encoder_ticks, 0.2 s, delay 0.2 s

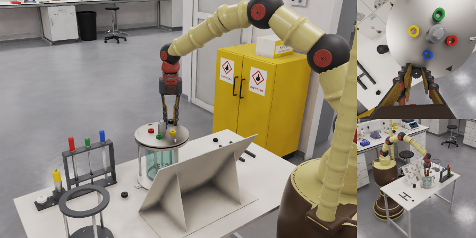R joints -17 30 21 71 1 58 -133, 690 206 230, -1 1 -100, 50 87 0, 24. Torso joints 248. Base. Camera -375 920 810, 74 -53 -41, -58 -82 1
1854,2394,2291,2851,2054,2704,533,24,248,0,0,2048

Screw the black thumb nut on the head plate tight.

1853,2394,2291,2850,2053,2706,476,34,248,0,0,2048
